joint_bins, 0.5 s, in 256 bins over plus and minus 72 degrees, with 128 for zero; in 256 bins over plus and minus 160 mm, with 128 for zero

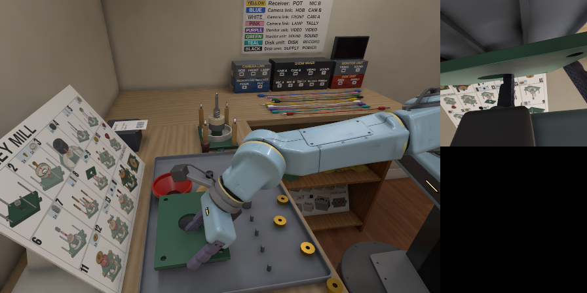R joints -47 83 -65 43 61 46 159, 792 386 72, 62 16 -77, -25 97 0, 65. Torso joints 581. Camera 710 713 451, 8 -86 -50, -100 -9 0

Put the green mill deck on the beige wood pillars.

129 109 137 157 138 125 94 197 128
